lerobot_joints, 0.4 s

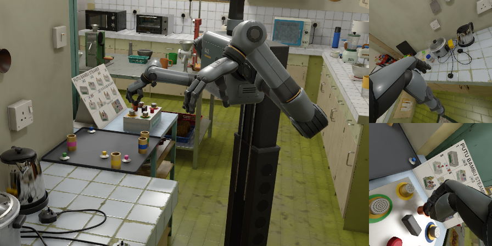R joints -39 26 34 120 31 -60 -7, 262 -619 132, -11 -25 -96, 95 -32 -3, 0, tips 17 38 122, 24 47 121, 6 60 124, -14 43 56. L joints -14 63 55 131 81 -102 16, 380 476 456, 0 0 -100, -100 0 0, 96, tips 17 13 122, 29 -106 123, 6 -107 125, -18 -107 121. Torso joints 799. Base. Camera 879 1476 791, -38 -87 -33, -92 38 5
{"right_j1.pos": -38.6, "right_j2.pos": 26.1, "right_j3.pos": 34.2, "right_j4.pos": 120.1, "right_j5.pos": 31.0, "right_j6.pos": -60.4, "right_j7.pos": -7.3, "right_grip.pos": 0, "right_thumb_x.pos": 17.3, "right_thumb_y.pos": 37.7, "right_thumb_z.pos": 121.8, "right_index_x.pos": 23.5, "right_index_y.pos": 46.5, "right_index_z.pos": 121.0, "right_middle_x.pos": 5.6, "right_middle_y.pos": 59.6, "right_middle_z.pos": 124.0, "right_ring_x.pos": -13.5, "right_ring_y.pos": 42.6, "right_ring_z.pos": 56.4, "left_j1.pos": -13.5, "left_j2.pos": 63.4, "left_j3.pos": 55.4, "left_j4.pos": 130.8, "left_j5.pos": 81.3, "left_j6.pos": -101.8, "left_j7.pos": 15.8, "left_grip.pos": 100, "left_thumb_x.pos": 16.9, "left_thumb_y.pos": 12.6, "left_thumb_z.pos": 122.0, "left_index_x.pos": 29.1, "left_index_y.pos": -106.0, "left_index_z.pos": 123.5, "left_middle_x.pos": 5.6, "left_middle_y.pos": -106.9, "left_middle_z.pos": 124.6, "left_ring_x.pos": -18.0, "left_ring_y.pos": -107.0, "left_ring_z.pos": 121.0, "t1.pos": 798.7, "forward.pos": 0.0, "left.pos": 0.0, "turn_left.pos": 0.0}

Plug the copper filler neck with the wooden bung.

{"right_j1.pos": -38.9, "right_j2.pos": 26.6, "right_j3.pos": 34.9, "right_j4.pos": 120.4, "right_j5.pos": 32.4, "right_j6.pos": -61.6, "right_j7.pos": -7.2, "right_grip.pos": 0, "right_thumb_x.pos": 21.2, "right_thumb_y.pos": 65.8, "right_thumb_z.pos": 108.4, "right_index_x.pos": 23.0, "right_index_y.pos": 39.5, "right_index_z.pos": 117.4, "right_middle_x.pos": 5.6, "right_middle_y.pos": 42.3, "right_middle_z.pos": 116.1, "right_ring_x.pos": -13.4, "right_ring_y.pos": 42.7, "right_ring_z.pos": 56.3, "left_j1.pos": -13.4, "left_j2.pos": 63.5, "left_j3.pos": 55.5, "left_j4.pos": 130.8, "left_j5.pos": 81.5, "left_j6.pos": -102.0, "left_j7.pos": 16.0, "left_grip.pos": 100, "left_thumb_x.pos": 16.9, "left_thumb_y.pos": 12.6, "left_thumb_z.pos": 122.0, "left_index_x.pos": 29.1, "left_index_y.pos": -106.0, "left_index_z.pos": 123.5, "left_middle_x.pos": 5.6, "left_middle_y.pos": -106.9, "left_middle_z.pos": 124.6, "left_ring_x.pos": -18.0, "left_ring_y.pos": -107.0, "left_ring_z.pos": 121.0, "t1.pos": 797.9, "forward.pos": 0.1, "left.pos": 0.0, "turn_left.pos": 0.0}
